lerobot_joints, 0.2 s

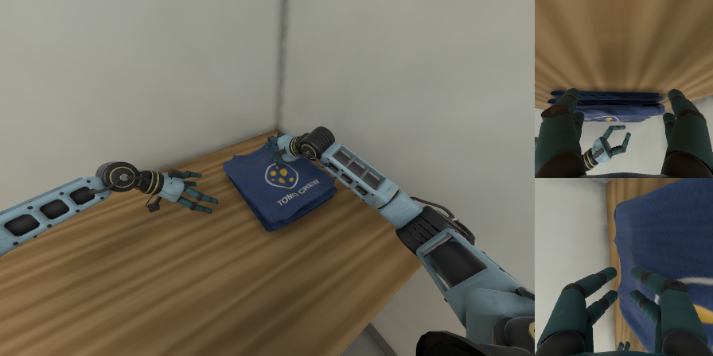R joints 50 32 -46 90 -138 54 16, 675 -115 111, 72 36 -59, -53 -26 -81, 18, tips 18 -17 131, 19 17 131, -19 17 131, -19 -17 131. L joints 72 58 -83 100 -77 43 57, 546 134 72, 31 -64 -70, 90 44 -1, 112, tips 19 66 131, 19 -66 131, -19 -66 131, -19 66 131. Torso joints 624. Base. Camera 134 -11 526, 69 -10 -71, -14 -99 0
{"right_j1.pos": 50.1, "right_j2.pos": 32.3, "right_j3.pos": -46.3, "right_j4.pos": 89.9, "right_j5.pos": -137.6, "right_j6.pos": 53.6, "right_j7.pos": 15.8, "right_grip.pos": 16, "right_thumb_x.pos": 18.4, "right_thumb_y.pos": -16.9, "right_thumb_z.pos": 131.2, "right_index_x.pos": 18.6, "right_index_y.pos": 17.0, "right_index_z.pos": 131.4, "right_middle_x.pos": -18.6, "right_middle_y.pos": 16.9, "right_middle_z.pos": 131.2, "right_ring_x.pos": -18.6, "right_ring_y.pos": -16.6, "right_ring_z.pos": 131.1, "left_j1.pos": 72.4, "left_j2.pos": 58.3, "left_j3.pos": -82.7, "left_j4.pos": 100.0, "left_j5.pos": -77.0, "left_j6.pos": 43.5, "left_j7.pos": 56.7, "left_grip.pos": 100, "left_thumb_x.pos": 18.5, "left_thumb_y.pos": 66.1, "left_thumb_z.pos": 131.1, "left_index_x.pos": 18.6, "left_index_y.pos": -66.3, "left_index_z.pos": 131.3, "left_middle_x.pos": -18.6, "left_middle_y.pos": -65.7, "left_middle_z.pos": 130.9, "left_ring_x.pos": -18.6, "left_ring_y.pos": 65.8, "left_ring_z.pos": 131.2, "t1.pos": 624.3, "forward.pos": 0.0, "left.pos": 0.0, "turn_left.pos": 0.0}

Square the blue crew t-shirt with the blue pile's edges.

{"right_j1.pos": 49.1, "right_j2.pos": 30.9, "right_j3.pos": -47.2, "right_j4.pos": 90.5, "right_j5.pos": -140.4, "right_j6.pos": 53.3, "right_j7.pos": 17.9, "right_grip.pos": 16, "right_thumb_x.pos": 18.4, "right_thumb_y.pos": -16.3, "right_thumb_z.pos": 131.5, "right_index_x.pos": 18.6, "right_index_y.pos": 17.4, "right_index_z.pos": 131.6, "right_middle_x.pos": -18.6, "right_middle_y.pos": 17.4, "right_middle_z.pos": 130.8, "right_ring_x.pos": -18.6, "right_ring_y.pos": -16.9, "right_ring_z.pos": 131.3, "left_j1.pos": 72.4, "left_j2.pos": 58.3, "left_j3.pos": -82.7, "left_j4.pos": 100.0, "left_j5.pos": -77.0, "left_j6.pos": 43.5, "left_j7.pos": 56.7, "left_grip.pos": 100, "left_thumb_x.pos": 18.5, "left_thumb_y.pos": 66.0, "left_thumb_z.pos": 131.2, "left_index_x.pos": 18.6, "left_index_y.pos": -66.3, "left_index_z.pos": 131.4, "left_middle_x.pos": -18.6, "left_middle_y.pos": -65.8, "left_middle_z.pos": 130.8, "left_ring_x.pos": -18.6, "left_ring_y.pos": 66.1, "left_ring_z.pos": 131.6, "t1.pos": 624.3, "forward.pos": 0.0, "left.pos": 0.0, "turn_left.pos": 0.0}
